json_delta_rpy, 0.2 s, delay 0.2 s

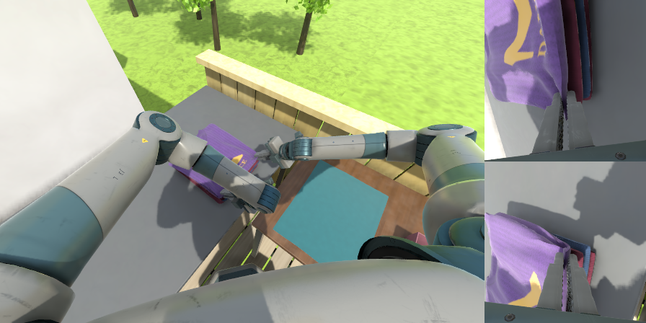R 622 -198 886, 52 44 -73, -55 -47 -68, 7. L 470 -19 885, 52 44 -73, -56 -47 -68, 7. Base. Head -12 55. Camera 124 -17 1599, 56 -12 -82, -21 -98 0

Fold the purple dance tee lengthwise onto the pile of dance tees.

{"right": {"position": {"x": -1.6, "y": -1.3, "z": 2.1}, "rotation": {"roll": 0.1, "pitch": 0.1, "yaw": 0.0}, "grip": 0.18}, "left": {"position": {"x": -1.7, "y": -1.2, "z": 2.3}, "grip": 0.18}}
